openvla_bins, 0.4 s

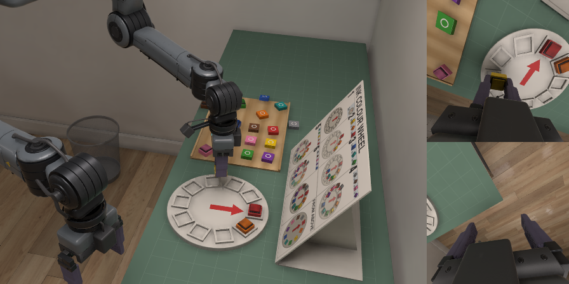R -211 225 823, -2 79 61, -53 51 -68, 94. L 19 65 1169, -2 79 61, 6 61 -79, 31. Base. Camera 1641, 2 -79 -61

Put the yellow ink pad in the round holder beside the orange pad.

128 128 128 128 128 128 255 130 175 68 128 123 124 54 128 128 128
